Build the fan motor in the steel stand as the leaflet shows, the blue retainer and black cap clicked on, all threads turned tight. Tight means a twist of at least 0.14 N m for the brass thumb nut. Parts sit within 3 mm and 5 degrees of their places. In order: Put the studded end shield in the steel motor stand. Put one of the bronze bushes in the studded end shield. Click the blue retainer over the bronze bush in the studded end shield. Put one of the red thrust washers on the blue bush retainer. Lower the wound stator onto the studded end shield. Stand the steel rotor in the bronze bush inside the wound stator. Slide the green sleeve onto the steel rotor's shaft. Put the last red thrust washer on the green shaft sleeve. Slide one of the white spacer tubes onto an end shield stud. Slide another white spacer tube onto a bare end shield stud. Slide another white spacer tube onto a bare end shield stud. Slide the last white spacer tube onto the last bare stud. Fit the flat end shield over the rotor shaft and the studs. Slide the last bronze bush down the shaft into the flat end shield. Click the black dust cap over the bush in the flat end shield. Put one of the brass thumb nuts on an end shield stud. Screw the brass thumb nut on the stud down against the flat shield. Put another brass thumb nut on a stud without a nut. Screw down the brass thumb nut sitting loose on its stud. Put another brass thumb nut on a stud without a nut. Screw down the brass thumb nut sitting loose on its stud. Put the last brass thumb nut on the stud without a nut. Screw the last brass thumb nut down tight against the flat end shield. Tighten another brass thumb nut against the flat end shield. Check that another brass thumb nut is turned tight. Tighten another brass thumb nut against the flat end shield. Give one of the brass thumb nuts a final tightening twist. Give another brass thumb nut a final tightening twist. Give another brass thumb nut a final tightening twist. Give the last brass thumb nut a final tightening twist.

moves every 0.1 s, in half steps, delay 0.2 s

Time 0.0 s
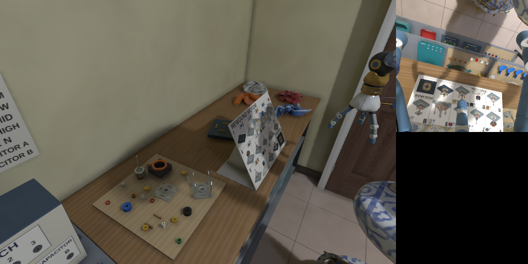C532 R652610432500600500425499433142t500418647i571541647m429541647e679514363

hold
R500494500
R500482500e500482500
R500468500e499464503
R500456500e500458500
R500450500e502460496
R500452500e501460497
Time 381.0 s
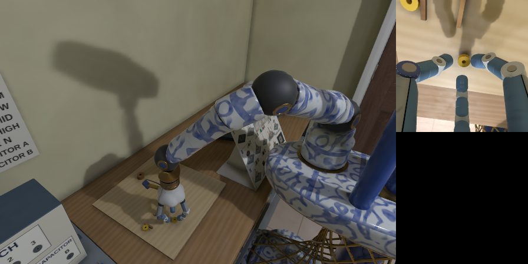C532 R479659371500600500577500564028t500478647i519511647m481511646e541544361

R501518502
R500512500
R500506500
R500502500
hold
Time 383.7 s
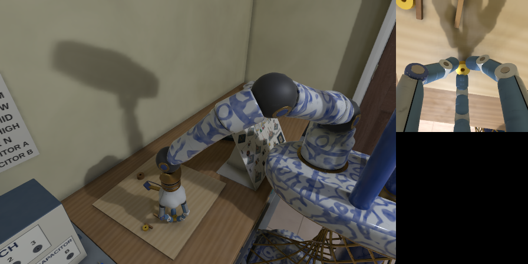C532 R479659372500600500577501564014t500487646i513507646m486509646e541544361

R511404531500494500500
R516414551500496500500
R522430569500496498500i488496494m511493494
R527450585502496499500
R531470594500494498500
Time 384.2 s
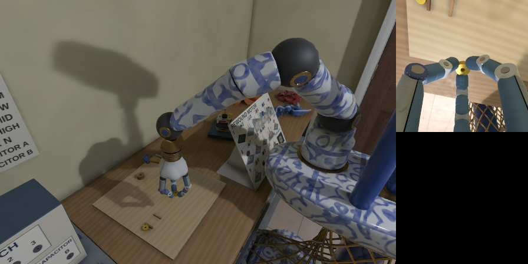C532 R482634378499600499574501567014t500487646i513507646m486508646e549527365

R533484601500494498500
R533494603500496498500
R533498601500496498500
R534500599502494499500e495492540
R532500598e495494540
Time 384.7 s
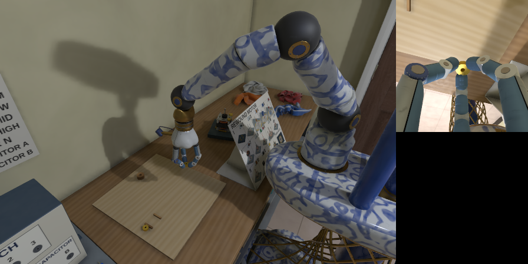C532 R490626404500600499571501571014t500487646i512508646m485508646e552518378

R533500601500496500500e495494548
R533500601500494500500
R533500601m512495494
R534498599500496498500
R534498599500494498500
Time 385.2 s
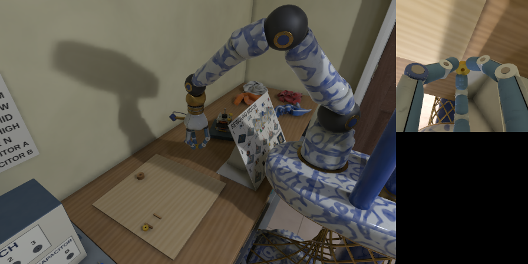C532 R499627432500600500567501574014t500487646i512508646m485508646e551516391

R533500601502494500500
R533500601502496500500
R533498601502496500500
R533498601500494500500
R533500601500494500500
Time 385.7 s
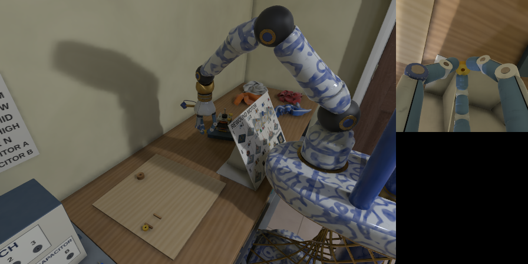C532 R508627457500600500564500577014t500487646i512508646m486509646e549517407

R532500598502496500500
R534500599502496500500
R533498601502496500500
R533500601500496500500
R534500599500494500500
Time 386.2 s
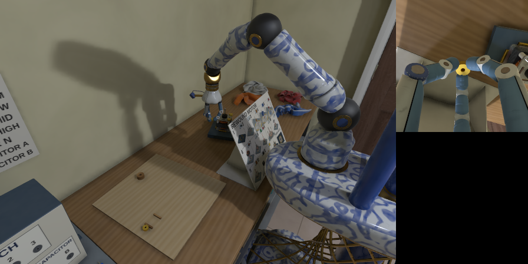C532 R517626488500600500560500580014t500487646i512508646m486509646e549522425

R534500599502494500500e509540566
R534500599502496500500e511546566
R532500598502496500500
R531502594502496500500
R526516578501496502500
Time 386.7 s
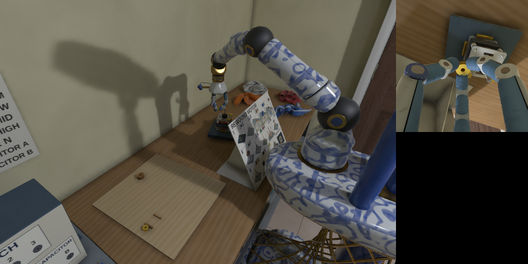C532 R526626513501600500556500583014t500487646i512508646m486509646e551534445

R517534556501496502500
R509538531
R502534511
R500520500
R500506498
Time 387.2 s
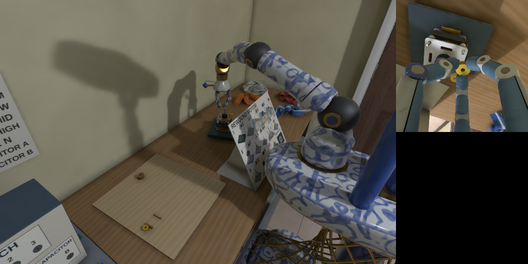C532 R533632535500600500553500585014t500487646i512508646m486509646e557548460

hold
hold
R498504500
R499510498
R500514498
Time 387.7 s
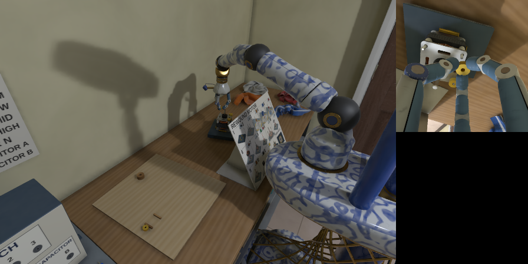C532 R533635535500600500553500585014t500487646i512508646m486509646e557548460

R500514500
R500514500
R500512498i489495495m513494494
R500510498
R500508500
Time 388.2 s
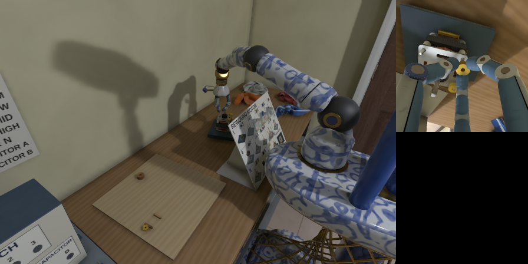C532 R532638535500600500553500585014t500487646i512508646m486509646e556550461

R500508502
R500508500
R500508500
R500508500
hold
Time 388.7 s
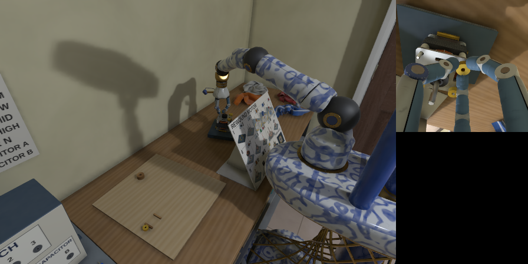C532 R533641534500600500553500585014t500487646i513508647m486509646e556551461

hold
Rt500505498i491497496m510495495
Rt500502500i497499499m503498499
Rt500499500i501500500m499500500
Ri501501500m499501500
Rt500498499i501501500m499501500
Ri502502500m498501500
Rt500497500i503502500m497502500
Rt500497500m498501500
Rm500500499
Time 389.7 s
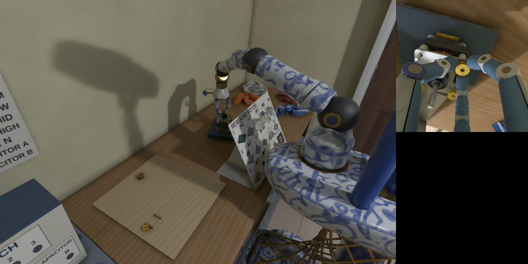C532 R533642535500600500553500585018t500484646i514508647m484510647e556552461

Rt500498500m501499500
hold
hold
R500492500
R500482500499500498500
R498482501489500487500
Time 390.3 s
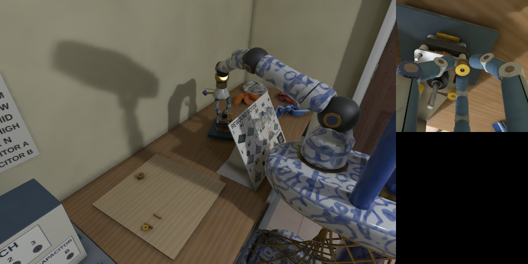C532 R533642535500600500553500585024t500480646i517510647m483510647e556552461

R497486505483500477500
R497494503488500483500
hold
hold
hold
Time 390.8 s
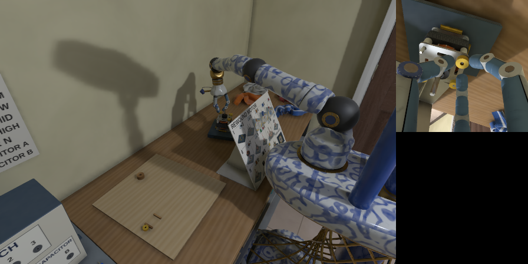C532 R532639535512599492553501585024t500480646i517510647m483510647e558563467

Rt500502500i497498499m503498499
Rt500504500i495497499m505497499
Rt500504500i495497500m505497500
Rt500504500i496498500m504498500
Rt500504500i496498500m504498500
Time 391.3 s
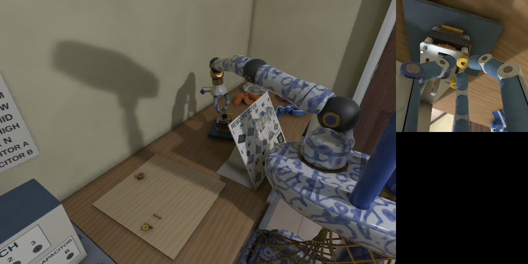C532 R532639535511599491553501585017t500483646i514508646m486508646e558563467

Rt500504500i495497500m504498500
Rt500504500m504498500
Rt500504500i495497500m504497500
Rt500505500i495497500m504497500
Rt500505500m504497500
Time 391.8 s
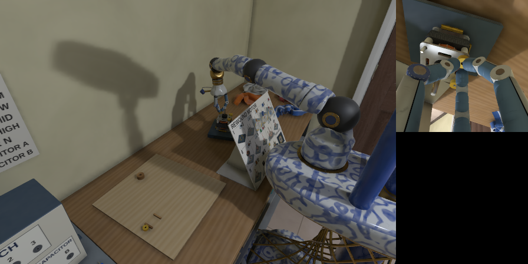C532 R532639535511599491553501585004t500489646i508505647m491505647e558563467

Rt500505500
Rt500504498i494497497m506497497
Rt500505497i492496496m507496496
Rm507496496
R502500500500492500500t500505498
R502500500495452503500i493496496
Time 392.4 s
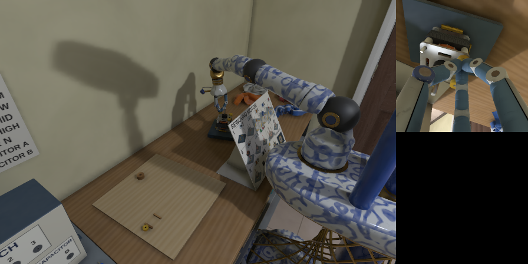C532 R532639535511599491553501585000t500492647i506504648m493504648e558563467

R500498500488410507500
R500498500486394509500
R500500500486390509500
R500500498487390509500
R500500500487390509500
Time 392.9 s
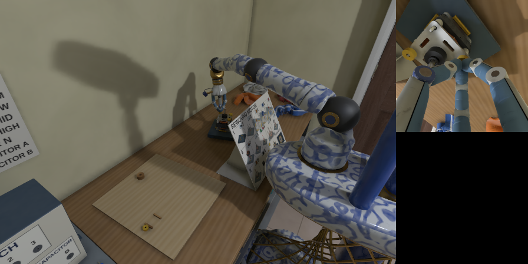C532 R532639535512599491498509600000t500492647i506504648m493504648e559563468

R500500500486390509500
R500500500486390509500i494496496
R500500500487390509500
R500498498487390509500e500496502
R500498498487390509500
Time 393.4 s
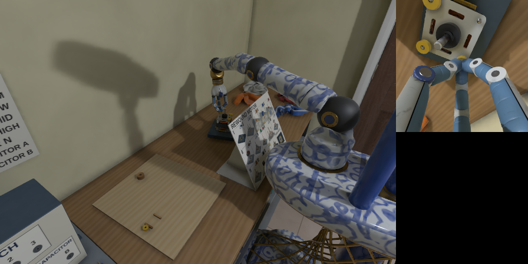C532 R532639535511599491407514535000t500492647i506503648m493504648e561562469

R500500500488392507500t500504497
R500500500488388507500
R500500500486390509500
R500500500486392509500t500504498
R500500500487390509500m506496496
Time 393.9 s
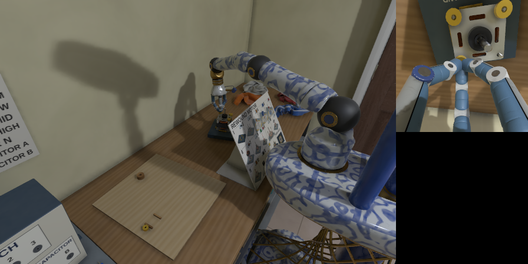C532 R532639535512599492425503434000t500492647i506503648m493503647e563561469

R500500500487388509500
R500500500488396507500m506497497
R500510500493436504500
R500518500498488501500
R502516500505546497500m505497497
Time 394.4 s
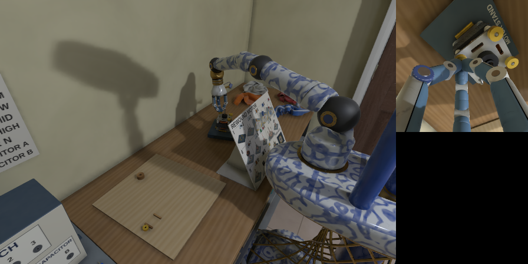C532 R532639535512599491514490401000t500492647i506503648m493503647e565561471

R502516500510592492500t500507497i491495494m508495495
R502516500513612491500
R502516499513614491500
R502514499513614489500
R503514497511616488500m508495496
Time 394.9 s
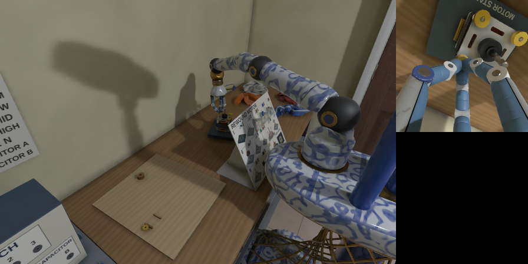C532 R532640535511599492461497408000t500492647i506503647m494504646e564562470

R503514497511614490500e487514495
R502514499513616491500i490496496m509495496
R502514499513618491500
R502514499513616491500
R502516500513614491500t500508497
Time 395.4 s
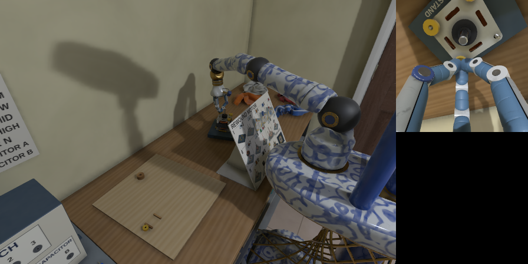C532 R532640535511599492401511503000t500492647i506502647m495503646e561562469

R502516500513614491500
R504516501511614488500
R504516499511616488500i491496495
R504516499513614491500t500505497i494497497m506497497
R504516499513614491500
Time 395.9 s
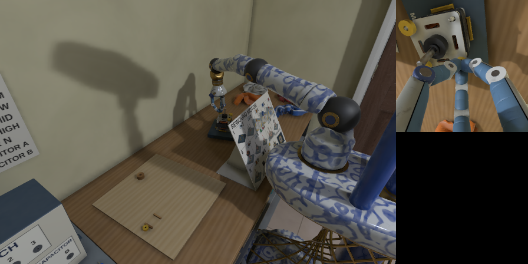C532 R532640535511599492458512590000t500492647i505502647m494503647e560563468

R504516499513616491500t500504497i495497497
R504514499513616489500m505497497
R502514499511614488500
R502514499513614491500t500505498
R502514499513616491500
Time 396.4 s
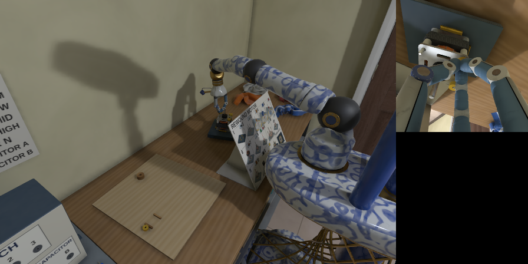C532 R532640535512599492561499580000t500491647i506501646m494503647e558564467

R502512499513616491500t500507497i493498498m507496496
R504512499513616489500i492497497m508496496e489512493
R502512499513614489500t500508497m509496496e489514493
R502514499513614491500i491498497e492512498
R504514499513608491500
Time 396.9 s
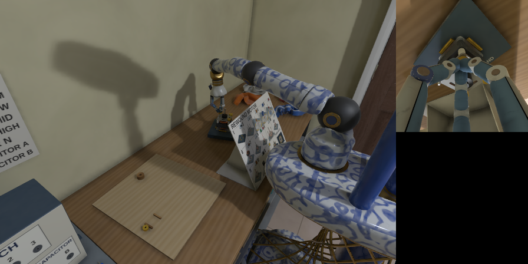C532 R532640535511599492598487483000t500490647i506500646m494502646e557565466

R502514499506568493500
R502514499501524496500t500509496m509496496
hold
hold
R502504499
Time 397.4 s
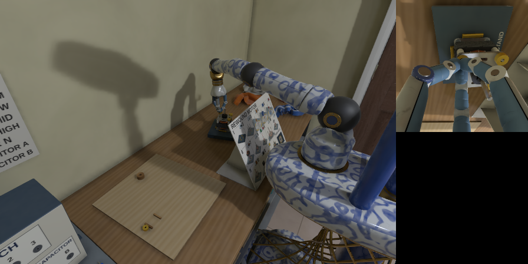C532 R532640535511599492569486429000t500491648i506500647m495502647e556567466

R502494499498494500500
R502494499493454504500i490497495
R502496499488410507500
R500498500487392509500
R500498500487388509500
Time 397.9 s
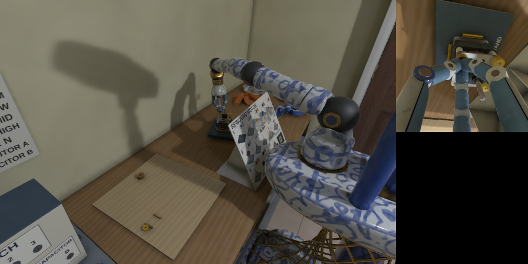C532 R532639535511599491579486441000t500492648i506502647m494503648e556566466

R500498500487388509500
R500500500486386509500
R500500500486390509500
R500500500487388509500t500506497i493497496m506497496
R502500500487386509500
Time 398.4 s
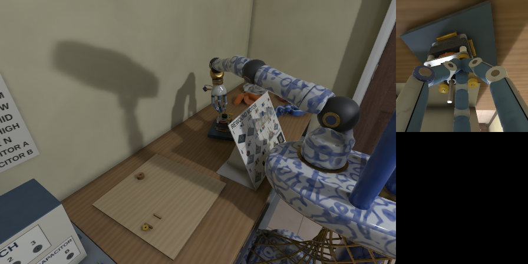C532 R532639535512599491590493543000t500492648i506502647m494503648e558564467

R500500500486388509500t500505497e503504503
R500500500486388509500i494497497m506496497
R500500500486388509500
R502498500487388509500m505496497
R502500500487388509500
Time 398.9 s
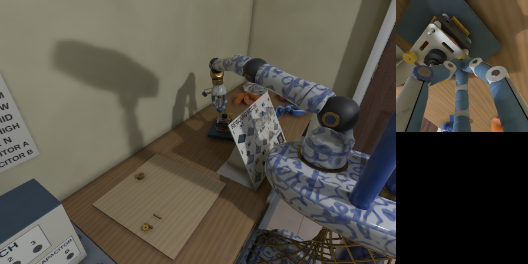C532 R532639535512599491504508600000t500492647i506502647m494503647e559563467

R500500500486388509500i494498497
R500500500486388509500
R500500500486388509500t500505498
R500498498486388509500
R500500500487388509500
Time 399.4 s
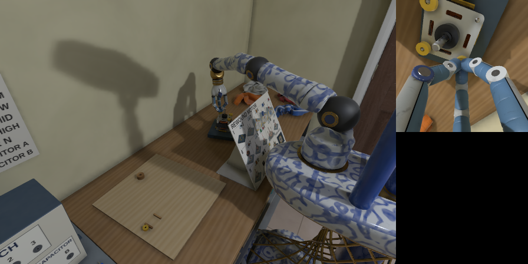C532 R532639535511599491414514549000t500491647i506502647m494503647e561562468

R500500500487388509500
R500500500486386509500
R500500500486388509500t500504497
R500500498487388509500
R500498500487388509500e501494496
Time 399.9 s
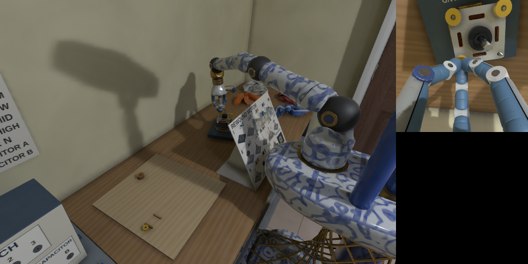C532 R532639535512599491423503436000t500491648i506502647m494503647e563562470

R500500500487390509500i495498497m505497497
R498502500487396509500
R500510500493436504500m504497497
R500518500500486500500
R500516500505544497500
